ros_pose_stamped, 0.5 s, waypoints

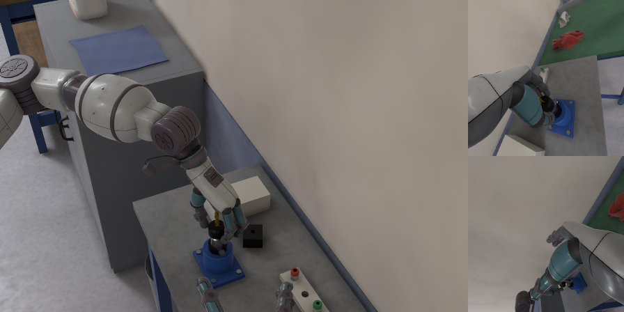R 691 -182 362, 23 96 17, 92 -16 -35, 119, tips 21 -14 152, 30 130 154, 6 130 155. L 746 149 141, -2 0 -100, -63 78 1, 44, tips 21 -26 153, 34 -90 155, 8 -90 154. Base. Camera 491 -685 1123, 25 71 -66, 94 -34 0
right_pose: {position: {x: 0.6908, y: -0.1821, z: 0.3616}, orientation: {x: -0.569, y: -0.298, z: -0.505, w: 0.576}}
right_gripper: {position: 0.1190}
right_thumb: {thumb_x: 0.0213, thumb_y: -0.0136, thumb_z: 0.1519}
right_index: {index_x: 0.0299, index_y: 0.1296, index_z: 0.1536}
right_middle: {middle_x: 0.0057, middle_y: 0.1303, middle_z: 0.1545}
left_pose: {position: {x: 0.7461, y: 0.1491, z: 0.1412}, orientation: {x: 0.333, y: -0.943, z: -0.005, w: 0.007}}
left_gripper: {position: 0.0439}
left_thumb: {thumb_x: 0.0213, thumb_y: -0.0257, thumb_z: 0.1528}
left_index: {index_x: 0.0338, index_y: -0.0898, index_z: 0.1549}
left_middle: {middle_x: 0.0085, middle_y: -0.0902, middle_z: 0.1544}
base: {forward: 0.0000, left: 0.0000, turn_left: 0.000}

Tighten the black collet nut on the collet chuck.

right_pose: {position: {x: 0.6910, y: -0.1815, z: 0.3624}, orientation: {x: -0.570, y: -0.298, z: -0.504, w: 0.577}}
right_thumb: {thumb_x: 0.0213, thumb_y: -0.0135, thumb_z: 0.1519}
left_pose: {position: {x: 0.7461, y: 0.1491, z: 0.1412}, orientation: {x: 0.668, y: -0.744, z: 0.001, w: 0.005}}
left_gripper: {position: 0.0445}
left_thumb: {thumb_x: 0.0212, thumb_y: -0.0263, thumb_z: 0.1529}
left_index: {index_x: 0.0338, index_y: -0.0902, index_z: 0.1549}
left_middle: {middle_x: 0.0085, middle_y: -0.0910, middle_z: 0.1537}
base: {forward: 0.0001, left: 0.0000, turn_left: 0.000}
